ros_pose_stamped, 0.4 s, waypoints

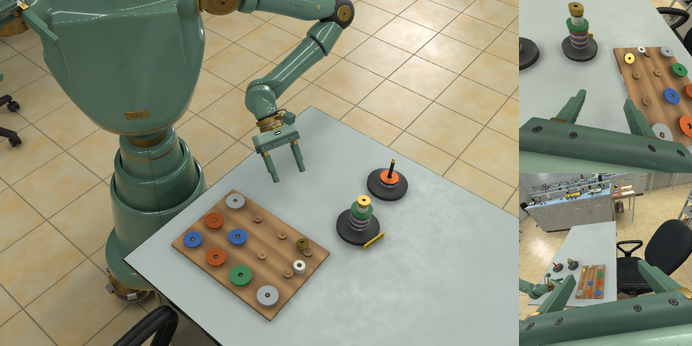R 411 -130 580, 59 65 -48, 75 -66 4, 110. L 322 365 87, 69 22 -69, 31 -95 0, 67. Base. Camera 1210 119 1106, -66 12 -74, 19 98 0
right_pose: {position: {x: 0.4112, y: -0.1303, z: 0.5805}, orientation: {x: -0.781, y: -0.364, z: -0.469, w: 0.195}}
right_gripper: {position: 0.1100}
left_pose: {position: {x: 0.3216, y: 0.3645, z: 0.0872}, orientation: {x: -0.908, y: -0.142, z: -0.390, w: 0.063}}
left_gripper: {position: 0.0673}
base: {forward: 0.0000, left: 0.0000, turn_left: 0.000}

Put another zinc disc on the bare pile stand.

right_pose: {position: {x: 0.4113, y: -0.1304, z: 0.5804}, orientation: {x: -0.781, y: -0.364, z: -0.469, w: 0.195}}
left_pose: {position: {x: 0.3221, y: 0.2209, z: 0.0876}, orientation: {x: -0.920, y: 0.031, z: -0.391, w: -0.017}}
